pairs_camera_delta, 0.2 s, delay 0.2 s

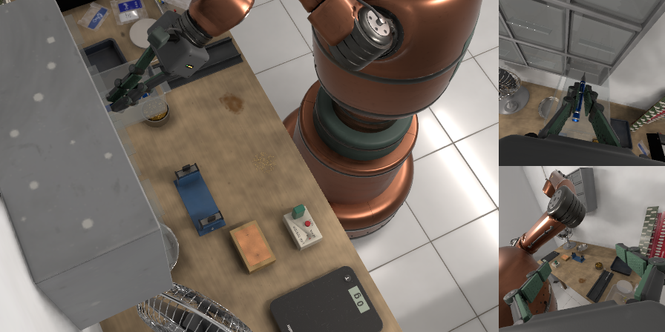R 6 -663 1439, -35 92 -19, -94 -35 7, 138. L -230 -120 1172, -72 56 41, -44 -83 35, 12. Camera 1514, 5 -41 -91

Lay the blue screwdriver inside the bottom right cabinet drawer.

R: position x=+0 y=+0 z=+0 rotation rx=+0.0 ry=+0.0 rz=+0.1 | L: position x=+0 y=+0 z=+0 rotation rx=+0.0 ry=+0.0 rz=+0.0 grip=+12
